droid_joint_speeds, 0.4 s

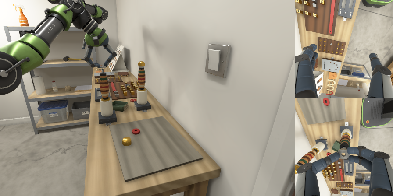R joints -47 20 106 -32 -92 -138, 489 123 253, 9 5 -99, -99 9 -9, 16, tips 0 -17 130, 12 15 131, -12 17 132. L joints 43 76 10 -29 -115 -48, 533 707 297, 0 0 -100, -100 0 0, 126, tips 0 75 145, 12 -74 147, -12 -74 147. Torso joints 780. Base. Camera 385 -601 383, 37 86 -36, 92 -40 0

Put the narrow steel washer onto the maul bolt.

[0.00, -0.02, 0.00, 0.00, 0.02, 0.01, 0.99, 0.000, 0.000, 0.000, 0.000, 0.000, 0.000, 0.000, 0.000, 0.000, 0.00, 0.00, 0.00, 0.00, 0.00, 0.00, 0.00, 0.000, 0.000, 0.000, 0.000, 0.000, 0.000, 0.000, 0.000, 0.000, 0.000, 0.000, 0.000, 0.000]
